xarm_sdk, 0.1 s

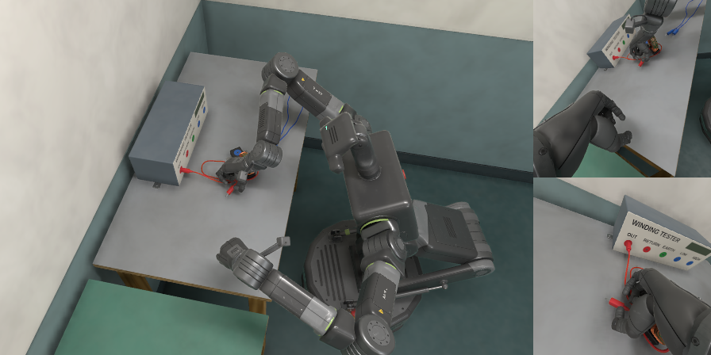R 547 -77 842, 13 18 -98, 80 -60 0, 13, tips 17 27 107, 17 67 108, 6 43 74, -10 40 66, -21 39 60. L 519 237 942, -9 -6 -99, -54 84 0, 12, tips 15 -28 124, 15 -66 126, 6 -44 74, -10 -40 66, -21 -39 60. Base. Camera 501 745 2056, -5 -57 -82, -100 8 1
right.set_servo_cartesian([546.6, -77.0, 842.0, 179.9, -12.8, 53.3])
right.set_gripper_position(111)
right.move_thumb(17.0, 27.4, 106.5)
right.move_index(17.4, 66.7, 108.1)
right.move_middle(6.1, 43.2, 73.8)
right.move_ring(-9.9, 39.9, 66.1)
right.move_little(-21.5, 39.1, 59.6)
left.set_servo_cartesian([519.0, 237.3, 941.7, -179.8, -6.0, -147.6])
left.set_gripper_position(107)
left.move_thumb(14.7, -27.8, 124.2)
left.move_index(15.0, -66.2, 125.7)
left.move_middle(6.1, -43.7, 74.1)
left.move_ring(-9.6, -39.9, 65.8)
left.move_little(-21.4, -39.0, 59.8)
base.move(0.0, 0.0, 0.0)

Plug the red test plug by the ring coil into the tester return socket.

right.set_servo_cartesian([546.6, -77.1, 840.5, 179.9, -12.7, 52.8])
right.set_gripper_position(110)
right.move_thumb(16.9, 26.8, 106.8)
right.move_index(17.8, 67.1, 108.0)
right.move_middle(6.3, 43.4, 73.6)
right.move_ring(-10.0, 40.2, 65.3)
right.move_little(-20.8, 39.0, 58.9)
left.set_servo_cartesian([519.4, 237.3, 941.5, -179.7, -6.1, -147.6])
left.set_gripper_position(105)
left.move_thumb(14.8, -27.9, 124.2)
left.move_index(15.1, -65.8, 125.6)
left.move_middle(6.0, -43.8, 74.3)
left.move_ring(-9.7, -39.8, 65.8)
left.move_little(-21.4, -39.5, 59.2)
base.move(0.0, 0.1, 0.0)
